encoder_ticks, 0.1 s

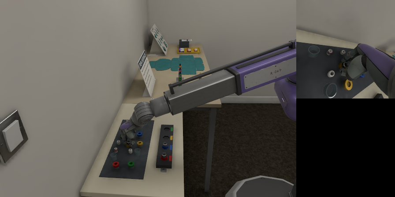R joints -27 76 247 -35 -59 70, 786 276 21, 0 0 -100, 87 -49 0, 19, tips 15 29 121, 24 61 123, 6 63 123, -8 30 73, -17 31 64. Torso joints 697. Base. Camera 423 1030 671, 28 -84 -46, -96 -29 -6
1746,2916,247,1645,1377,2848,19,15,29,121,24,61,123,6,63,123,-8,30,73,-17,31,64,697,0,0,2048

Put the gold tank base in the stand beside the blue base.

1746,2922,245,1647,1372,2843,4,16,45,116,22,52,121,6,55,120,-8,29,69,-16,31,60,697,0,0,2048
